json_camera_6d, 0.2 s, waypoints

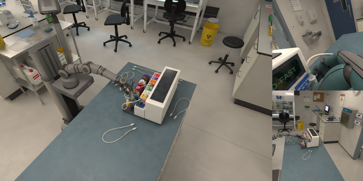R 41 84 1233, 88 44 14, -23 68 -69, 8, tips 13 29 104, 20 49 105, 5 49 105. Base. Camera 1977, -1 -69 -72
{"arm": {"position": [0.041, 0.084, 1.233], "rotation": [0.404, -0.582, -0.706, -0.232, 0.681, -0.694], "gripper": 0.008, "thumb": [0.013, 0.029, 0.104], "index": [0.020, 0.049, 0.105], "middle": [0.005, 0.049, 0.105]}, "base": [0.000, 0.000, 0.000]}

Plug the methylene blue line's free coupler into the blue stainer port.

{"arm": {"position": [0.042, 0.086, 1.237], "rotation": [0.412, -0.574, -0.708, -0.232, 0.685, -0.690], "gripper": 0.000, "thumb": [0.013, 0.044, 0.098], "index": [0.019, 0.043, 0.102], "middle": [0.004, 0.042, 0.101]}, "base": [0.000, 0.000, 0.000]}
